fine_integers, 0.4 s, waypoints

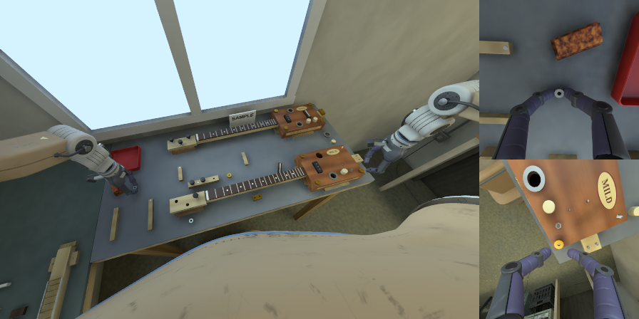R 267 -589 103, 0 0 -100, 89 -45 0, 25, tips 0 -21 146, 0 21 146. L 447 344 17, 0 0 -100, 99 10 0, 13, tips 0 15 146, 0 -15 147. Base. Head -14 57. Camera 83 -19 646, 52 -13 -84, -25 -97 0
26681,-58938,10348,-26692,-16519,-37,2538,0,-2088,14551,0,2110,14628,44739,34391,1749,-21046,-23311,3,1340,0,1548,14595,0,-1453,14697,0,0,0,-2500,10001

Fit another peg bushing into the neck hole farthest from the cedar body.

26628,-58982,10414,-26667,-16612,-70,2553,0,-1981,14543,0,2083,14620,44770,34347,1661,-21107,-23320,30,0,0,515,14173,0,118,13967,9,0,4,-2361,9961
